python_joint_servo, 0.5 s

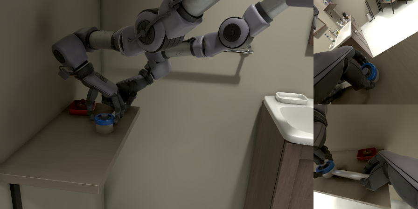R joints 39 -9 37 50 -59 -26, 592 19 20, -30 64 -71, 90 43 0, 14, tips 15 31 124, 21 58 125, 5 61 125, -12 43 56, -28 41 51. L joints 47 -6 37 21 -111 -136, 521 163 45, 0 0 -100, 81 59 0, 56, tips 17 -11 125, 24 -81 126, 5 -82 125, -12 -41 59, -27 -38 54. Torso joints 581. Base. Camera -115 749 415, 56 -75 -35, -79 -61 4
right.servo_j([0.681, -0.161, 0.653, 0.878, -1.029, -0.448])
right.gripper.move(0.014)
right.move_thumb(0.015, 0.031, 0.124)
right.move_index(0.021, 0.058, 0.125)
right.move_middle(0.005, 0.061, 0.125)
right.move_ring(-0.012, 0.043, 0.056)
right.move_little(-0.028, 0.041, 0.051)
left.servo_j([0.814, -0.111, 0.644, 0.361, -1.943, -2.367])
left.gripper.move(0.056)
left.move_thumb(0.017, -0.011, 0.125)
left.move_index(0.024, -0.081, 0.126)
left.move_middle(0.005, -0.082, 0.125)
left.move_ring(-0.012, -0.041, 0.059)
left.move_little(-0.027, -0.038, 0.054)
torso.move(0.581)
base.move(0.000, 0.000, 0.000)

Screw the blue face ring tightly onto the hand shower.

right.servo_j([0.672, -0.162, 0.658, 0.874, -1.029, -0.449])
right.gripper.move(0.001)
right.move_thumb(0.018, 0.062, 0.111)
right.move_index(0.021, 0.041, 0.117)
right.move_middle(0.005, 0.045, 0.117)
right.move_ring(-0.012, 0.042, 0.056)
left.servo_j([0.544, -0.030, 1.165, 0.618, -1.827, -1.684])
left.gripper.move(0.070)
left.move_thumb(0.015, -0.004, 0.125)
left.move_index(0.025, -0.089, 0.126)
left.move_middle(0.005, -0.089, 0.125)
left.move_ring(-0.012, -0.040, 0.062)
left.move_little(-0.027, -0.038, 0.057)
